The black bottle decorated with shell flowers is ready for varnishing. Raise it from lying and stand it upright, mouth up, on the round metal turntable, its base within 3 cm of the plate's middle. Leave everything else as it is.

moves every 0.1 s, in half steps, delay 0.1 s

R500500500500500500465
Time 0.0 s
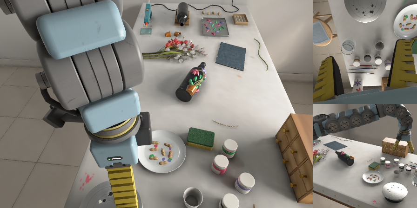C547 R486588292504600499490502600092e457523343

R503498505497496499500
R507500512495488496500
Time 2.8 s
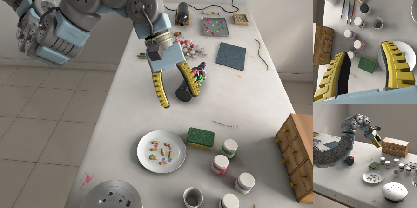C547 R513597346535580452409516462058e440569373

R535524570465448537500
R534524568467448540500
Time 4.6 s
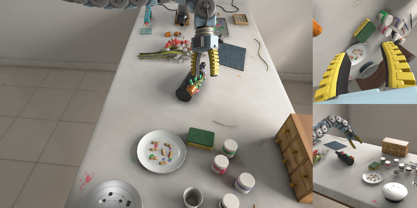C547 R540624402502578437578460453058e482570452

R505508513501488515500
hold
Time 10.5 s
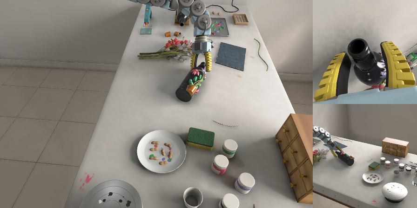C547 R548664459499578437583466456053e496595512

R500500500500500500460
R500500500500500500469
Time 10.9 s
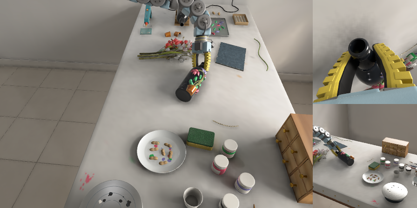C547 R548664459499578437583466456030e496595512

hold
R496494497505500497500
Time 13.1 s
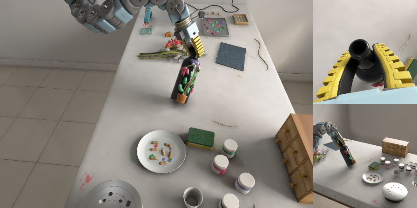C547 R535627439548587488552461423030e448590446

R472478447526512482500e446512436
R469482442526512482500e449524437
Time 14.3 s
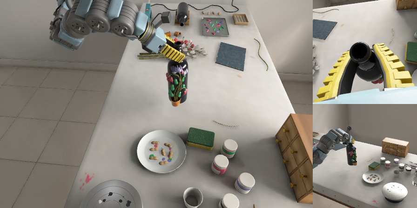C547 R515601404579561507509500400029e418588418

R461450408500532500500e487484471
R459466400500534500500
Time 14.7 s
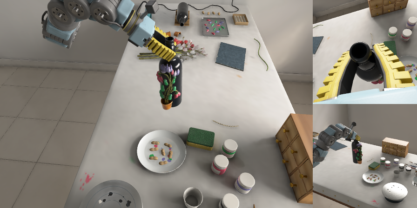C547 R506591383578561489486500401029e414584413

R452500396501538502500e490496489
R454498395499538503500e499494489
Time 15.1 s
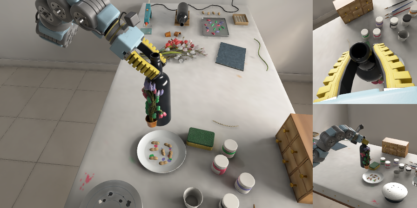C547 R496591360571563468459501409029e414583410

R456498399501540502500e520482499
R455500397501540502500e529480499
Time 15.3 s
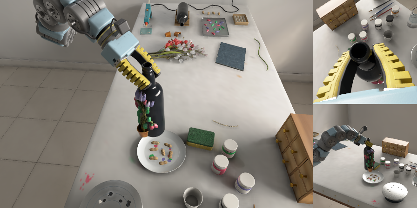C547 R491591349565563458446501416029e416581410

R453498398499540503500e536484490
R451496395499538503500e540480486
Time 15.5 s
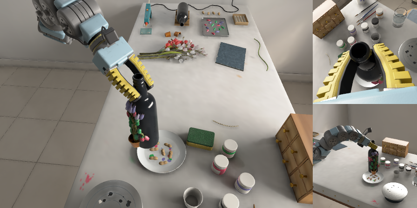C547 R486591338558564450434501425029e419579408

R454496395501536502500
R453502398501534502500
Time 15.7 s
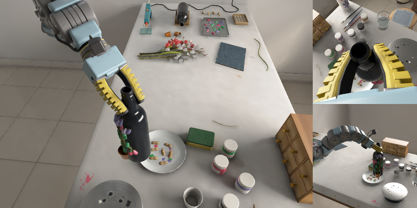C547 R480591326551565443425501434029e425576406

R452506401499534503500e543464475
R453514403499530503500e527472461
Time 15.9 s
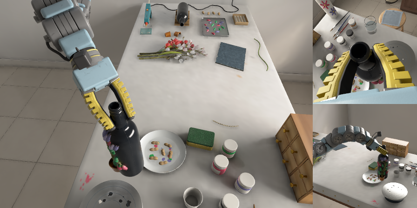C547 R475591315543565438417501444029e429571403

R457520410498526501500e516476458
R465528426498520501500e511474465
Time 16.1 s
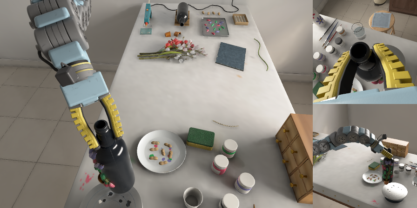C547 R470593304536565433412501453029e431568398

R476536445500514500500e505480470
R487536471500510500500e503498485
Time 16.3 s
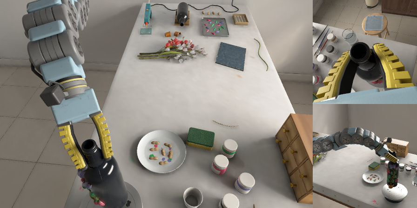C547 R467597297531565431409500459029e432565395

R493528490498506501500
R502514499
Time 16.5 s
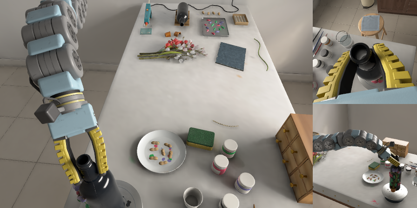C547 R465600294529565430407500462029e432566394

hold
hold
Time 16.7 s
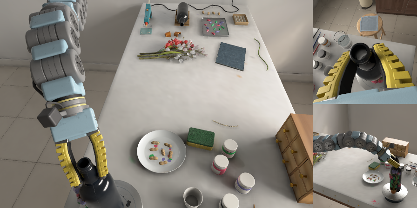C547 R465602294528565430407500463029e432566394

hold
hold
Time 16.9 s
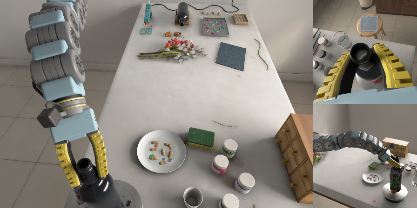C547 R465602294528565430407500463029e432566394

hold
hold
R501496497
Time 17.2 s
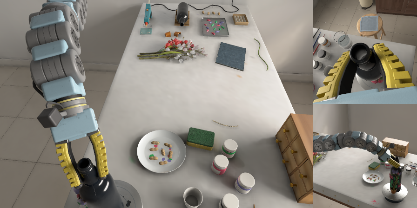C547 R465602294528565430407500463029e432566394

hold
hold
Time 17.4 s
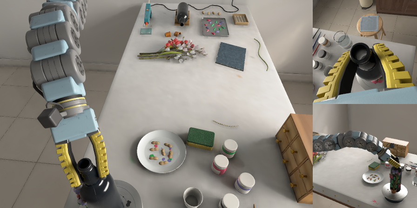C547 R465602294528565430407500462029e432566394

hold
R500500500
R500502500
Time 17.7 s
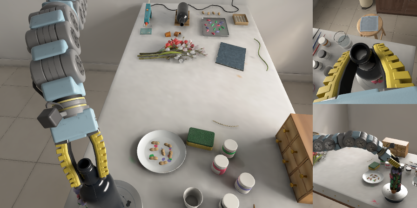C547 R465602294528565430407500463029e432566394

R499504503
R499504503
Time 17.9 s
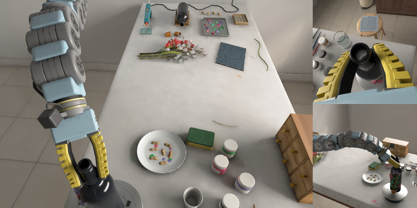C547 R465603294528565430407500463029e432567394

R501504502
R502504499
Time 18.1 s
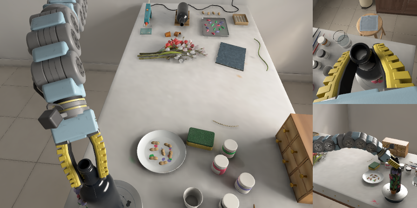C547 R465603294528565430407500463029e432568395

R500506500
R500506500
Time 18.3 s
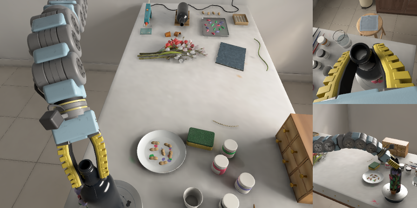C547 R465604294528565430407500463029e432568395

R500506500
R500508500
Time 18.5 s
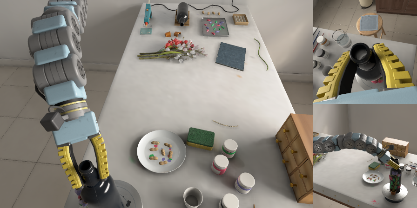C547 R465605294528565430407500463029e432569395

R500512500
R499500503
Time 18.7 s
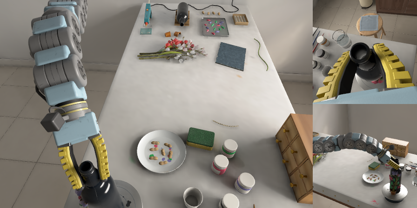C547 R465605294528565429407500463029e432569395

R497498504
hold
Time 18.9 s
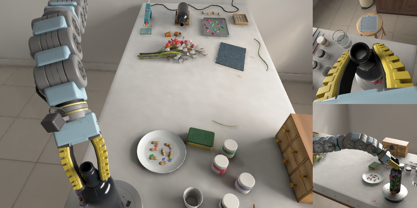C547 R465605294528565430407500463029e432569395

hold
hold
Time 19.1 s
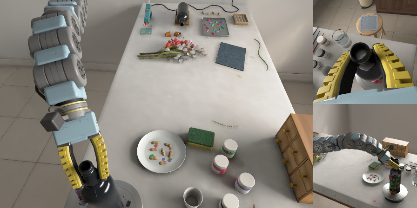C547 R465605294528565430407500463029e432569395

hold
R502500499500500500523
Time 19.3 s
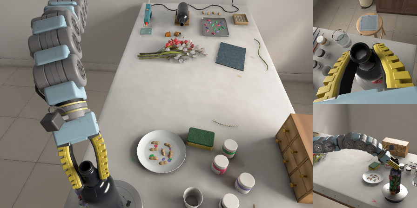C547 R465605294528565430407500463029e432569395

hold
hold
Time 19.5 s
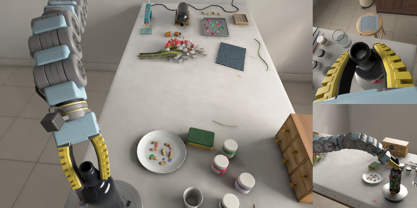C547 R465605294528565430407500463046e432568395

hold
R500500500500500500532
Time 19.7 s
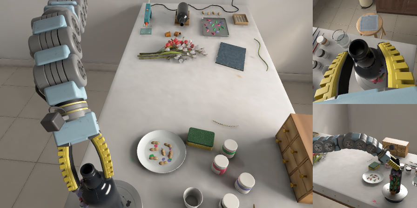C547 R465605294528565430407500463048e432568395

R497492506
R494482514
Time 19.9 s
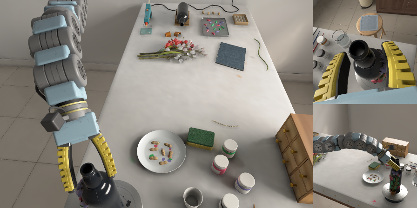C547 R465604294528565430407500463078e432569395

R489468526
R483454536
